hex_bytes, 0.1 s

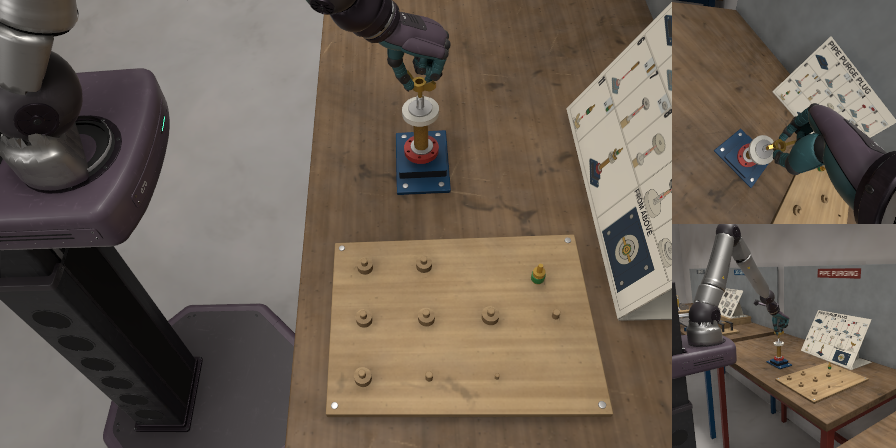R 44 645 736, 0 100 0, 97 0 24, 7, tips 15 32 124, 16 62 125, 6 45 62, -11 43 56, -22 42 51. Base. Camera 1689, -10 80 59, 99 13 0

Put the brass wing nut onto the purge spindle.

7FD80283A800800800FFF800800800800800800800800800800800800800800800800800800
